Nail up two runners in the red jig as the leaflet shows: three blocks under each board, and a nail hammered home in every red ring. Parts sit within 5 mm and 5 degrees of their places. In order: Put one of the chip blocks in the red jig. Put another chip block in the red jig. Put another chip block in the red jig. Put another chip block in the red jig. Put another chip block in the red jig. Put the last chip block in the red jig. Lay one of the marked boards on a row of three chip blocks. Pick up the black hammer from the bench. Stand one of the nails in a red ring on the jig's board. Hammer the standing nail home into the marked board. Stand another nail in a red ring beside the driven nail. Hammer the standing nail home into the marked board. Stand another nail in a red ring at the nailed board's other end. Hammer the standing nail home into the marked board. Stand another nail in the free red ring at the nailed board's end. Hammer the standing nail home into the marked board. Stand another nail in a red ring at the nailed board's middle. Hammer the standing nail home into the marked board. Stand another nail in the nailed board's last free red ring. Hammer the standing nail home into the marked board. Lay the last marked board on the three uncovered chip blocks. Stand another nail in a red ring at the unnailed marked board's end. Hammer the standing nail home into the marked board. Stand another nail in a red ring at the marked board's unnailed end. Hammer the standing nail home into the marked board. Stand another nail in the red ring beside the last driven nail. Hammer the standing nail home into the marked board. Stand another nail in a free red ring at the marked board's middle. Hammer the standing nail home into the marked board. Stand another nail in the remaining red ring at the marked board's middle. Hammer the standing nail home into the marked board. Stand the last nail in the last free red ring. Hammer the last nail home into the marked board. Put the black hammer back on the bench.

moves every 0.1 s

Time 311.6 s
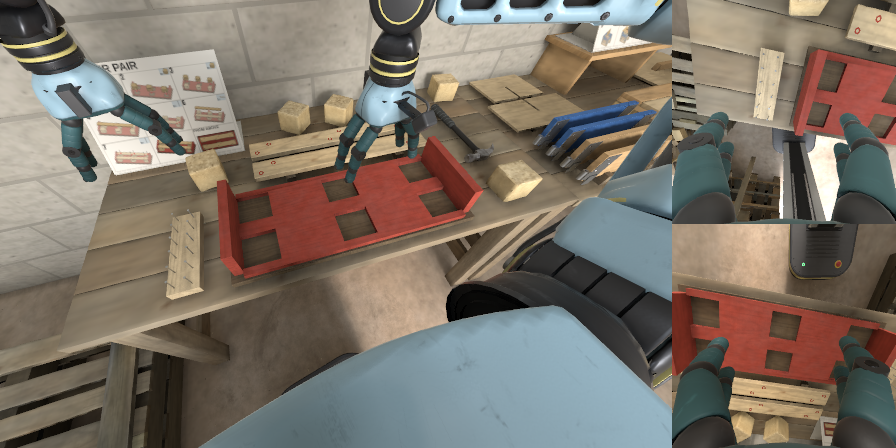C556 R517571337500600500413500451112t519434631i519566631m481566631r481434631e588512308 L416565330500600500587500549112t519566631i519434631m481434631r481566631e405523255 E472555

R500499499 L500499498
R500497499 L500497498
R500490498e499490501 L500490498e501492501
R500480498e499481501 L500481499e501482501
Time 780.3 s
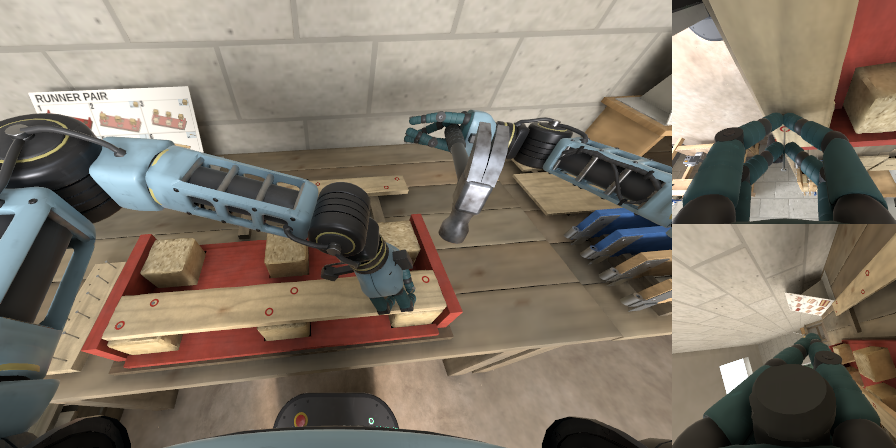C551 R541562368405500531490595469000t519522628i519531641m481511640r481490639e614550278 L528601295549587497506500600000t519506631i519492631m481492631r481509631e426540301 E500550

hold
hold
R501501498495499500500
R502514497499499499500
R499572499517500492500e491531509
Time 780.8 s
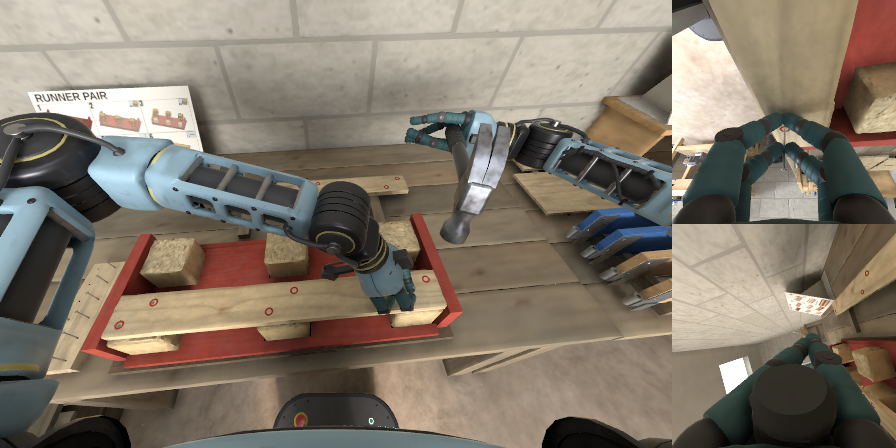C551 R541563368405500530490595471000t519522627i519531641m481511640r481490639e614550278 L528601295549587497506500600000t519506631i519492631m481492631r481509631e426540301 E500550

R495617500533501487500e480553517
R496566499516501493500e490528508
R500472498487501503500e505485497
R502415495471500508500m499497500e515459488
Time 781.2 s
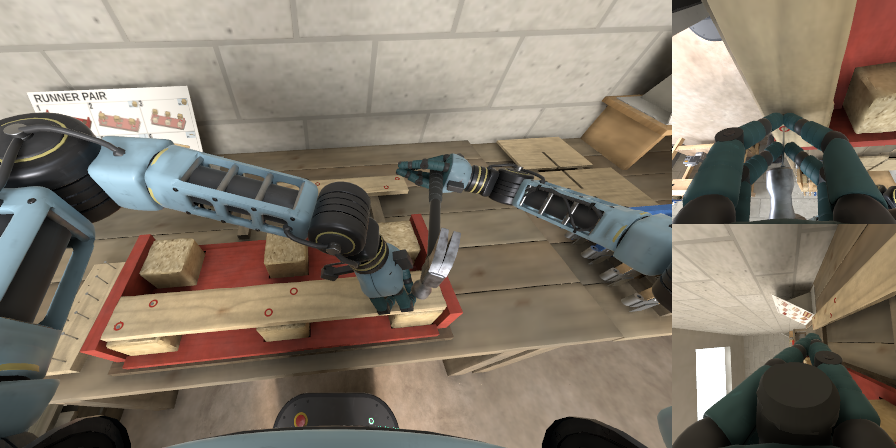C551 R541584368405500530496599490000t519522628i519531641m481509639r481490639e611560280 L528602295549587497506500600000t519506631i519492631m481492631r481508631e426540300 E500550

R502420495473500508500m499496499e511464491
R501453496481499505500e503479497
R500479499489499502500e499489501
Rm499490498e499496502
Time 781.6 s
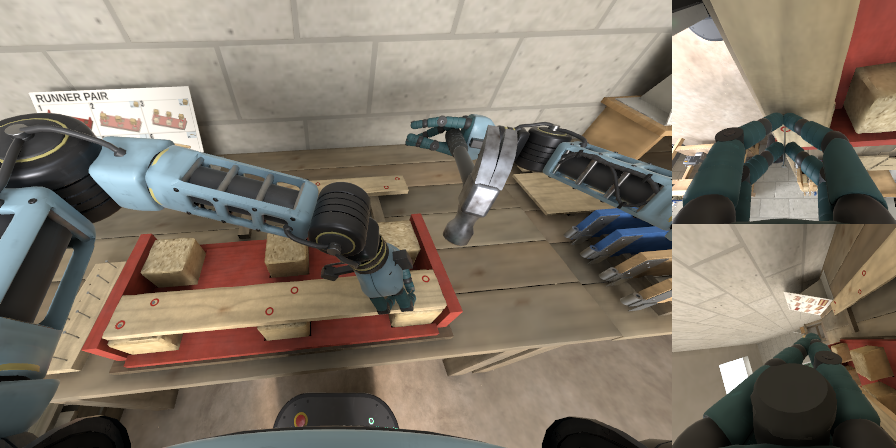C551 R542564368405500530490595469000t519522628i519531641m481514640r481490639e614551278 L528602295549587497506500600000t518506631i519492631m481493631r481509631e426540301 E500550

R498497499496500500500
hold
hold
R497568501518501492500m499490498e490529511
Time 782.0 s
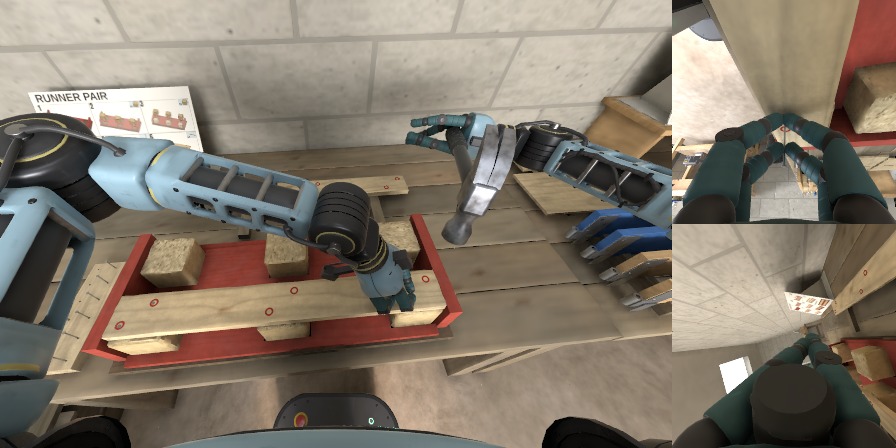C551 R542564368405500530490595470000t519522628i519531641m481513640r481490639e614551278 L528602295549587497506500600000t518506631i519492631m481493631r481509631e426540301 E500550

R496618501534502486500m499489498e480553518
R498574499518501492500m499490498e489531511
R502474497488500503500m499495499e505487496
R502415496472500508500m499490497e514460490
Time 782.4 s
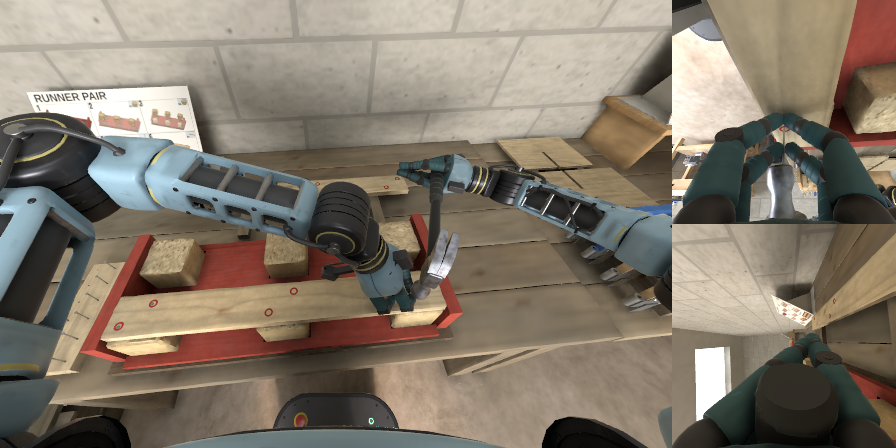C551 R541585368405500531497600491000t519522628i519531641m481511640r481490639e611560280 L528602295549587497506500600000t518506631i519492631m481492631r481508631e426540300 E500550

R502419495472500508500m499490497e511464491
R500454496480500505500m499491498e504479497
R500480499e499491501
Ri499442480m499496499e498496503
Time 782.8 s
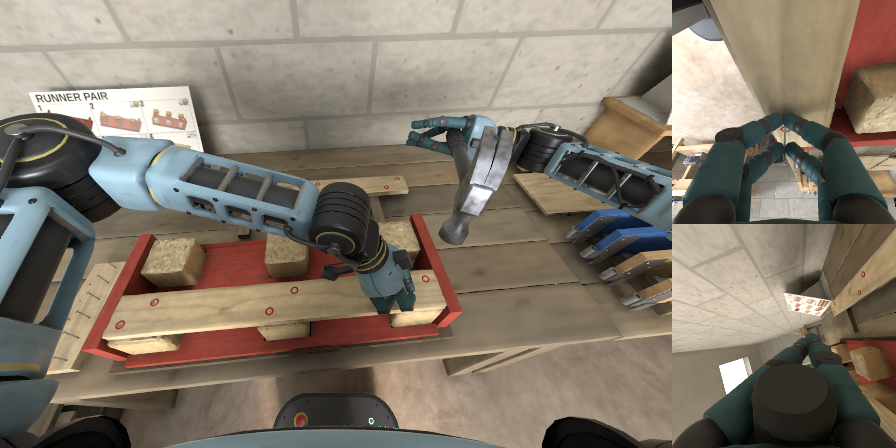C551 R542564368405500531490595470000t519522628i519531641m481509639r481490639e615551278 L528602296549587497506500600000t518506631i519492631m481493631r481509631e426540301 E500550

Ri499442481
hold
hold
Lt500501500i500501500m500500499r500499500
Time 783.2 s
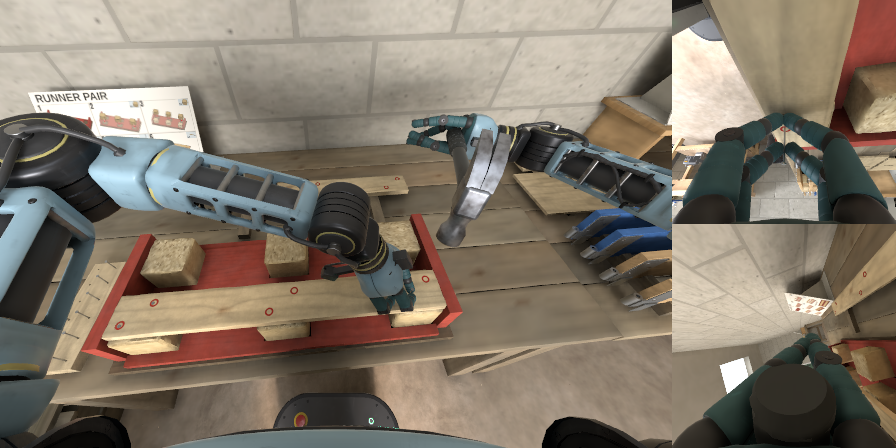C551 R542564368405499531490595470000t519522628i519531641m481511639r481490639e614551278 L528602295549587497506500600000t518506631i519492631m481493631r481509631e426540301 E500550

R499498498m499493498 Lt500505500i500497500m500496500r500503500
Lt500508500i500494500m500494500r500505500
Rm499492498 Li500493500m500494500r500505500
Rm499492498 Lt500505500i500494500m500496500
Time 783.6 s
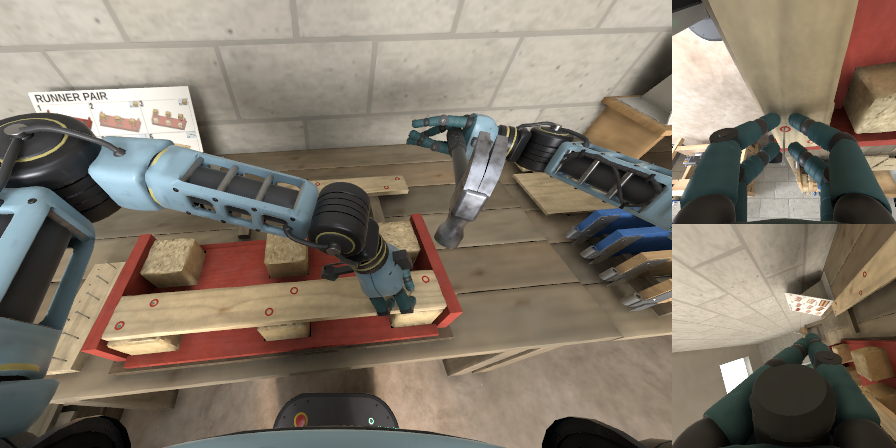C551 R542564368405499531490595470000t519522628i519531641m481509639r481490639e615551277 L528602295549587497506500600009t518513631i519488631m481487631r481513631e426540300 E500550

L497499499t500508500i500491500m500494500r500506500
L487497499t500521500i500478500m500483500r500517500
Rm499493499 L474494500500500498500t500527499i500472499m500477500r500523500
R498501499496499499500m499493499 L459488502499500494500t500517500i500481500m500481500r500519500
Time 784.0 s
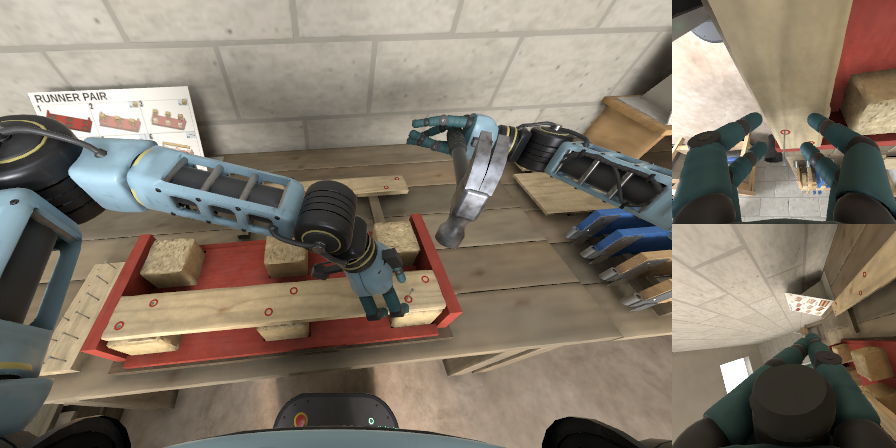C551 R542564368405499531490595470000t519522628i519531641m481510639r481490639e614551277 L523600296550587497506500600054t518536631i519466631m481470631r481530631e421540299 E500550

R496505499499499498500m499492499 L451484503499500490500i500492500
R495512500503500496500m499494499 L461487502t500500501
R494518500507500495500m499493499 L479493500500500495500
R494524500509500494500m499494499
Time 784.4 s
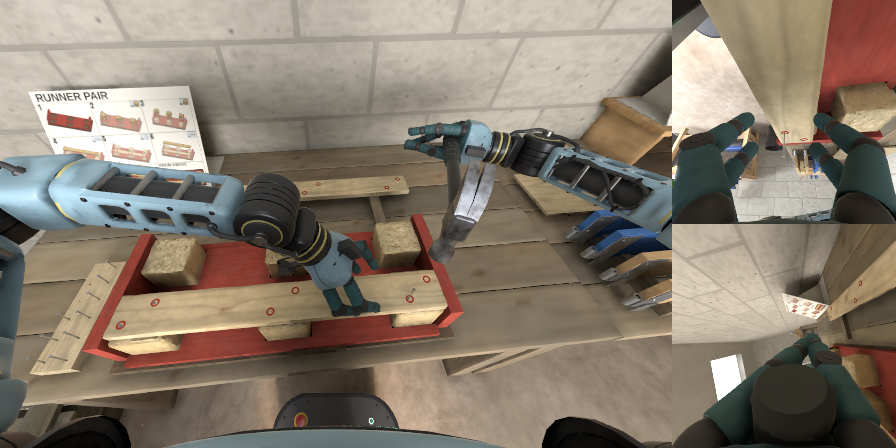C551 R542569368405501530494598480000t519522628i519531641m481514640r481490639e615552279 L512596296558582497506500600060t518538631i519462631m481463631r481537631e405543292 E500550

R495525501509500493500m499493499
R496517500505501495500m499492499
R497508499m499491498
Rm499490498
